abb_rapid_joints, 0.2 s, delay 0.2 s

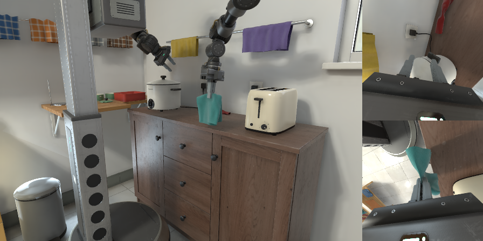R joints 78 40 -114 110 -66 -13 67, 393 -288 964, -12 -1 -99, 99 2 -12, 3. L joints 74 28 -123 133 28 -106 6, 474 154 1106, 78 11 -62, -61 -8 -79, 43. Torso joints 945. Base. Camera -315 -1018 1080, 58 79 -23, 80 -59 -1
T_ROB_R: MoveAbsJ [78.2,40.3,-114.1,110.1,-65.8,-12.8,67.0], vmax, fine, tool0;
T_ROB_R: g_MoveTo 2.6;
T_ROB_L: MoveAbsJ [73.7,27.6,-123.5,133.3,28.5,-105.8,5.8], vmax, fine, tool0;
T_ROB_L: g_MoveTo 42.5;
Set_torso [944.6];
Set_base [0.0,0.0,0.0];

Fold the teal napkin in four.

T_ROB_R: MoveAbsJ [75.7,41.1,-115.6,109.2,-64.3,-14.0,58.8], vmax, fine, tool0;
T_ROB_R: g_MoveTo 3.8;
T_ROB_L: MoveAbsJ [73.7,27.6,-123.4,133.3,28.5,-105.9,5.8], vmax, fine, tool0;
